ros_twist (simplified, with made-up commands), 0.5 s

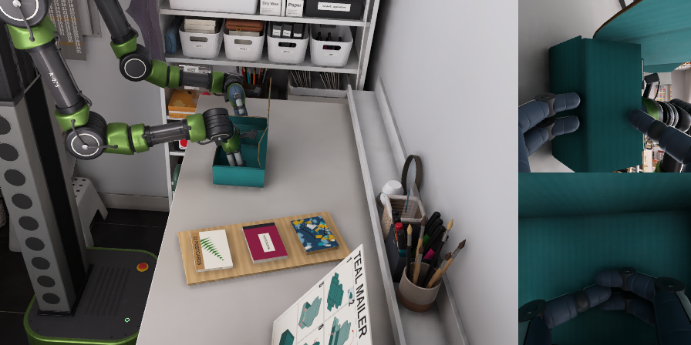R 557 -34 2, 31 11 -94, 6 -99 -9, 0, tips 0 -3 125, 12 0 128, -12 0 124. L 557 95 84, 28 -88 -38, -12 -42 90, 49, tips 0 33 130, 12 -33 134, -12 -32 128. Base. Camera 609 -1318 923, 0 81 -59, 100 3 5

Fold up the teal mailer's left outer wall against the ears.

right_twist: {linear: {x: 0.000, y: 0.000, z: 0.000}, angular: {x: 0.00, y: 0.00, z: 0.00}}
right_gripper: {position: 0.000}
right_thumb: {thumb_x: 0.000, thumb_y: -0.025, thumb_z: 0.019}
right_index: {index_x: 0.000, index_y: 0.023, index_z: 0.014}
right_middle: {middle_x: 0.000, middle_y: 0.023, middle_z: 0.013}
left_twist: {linear: {x: 0.000, y: 0.003, z: 0.000}, angular: {x: 0.00, y: 0.00, z: 0.00}}
left_gripper: {position: 0.048}
left_thumb: {thumb_x: 0.000, thumb_y: 0.000, thumb_z: 0.000}
left_index: {index_x: 0.000, index_y: 0.002, index_z: -0.003}
left_middle: {middle_x: 0.000, middle_y: 0.001, middle_z: 0.011}
cmd_vel: {linear: {x: 0.000, y: 0.000}, angular: {z: 0.000}}
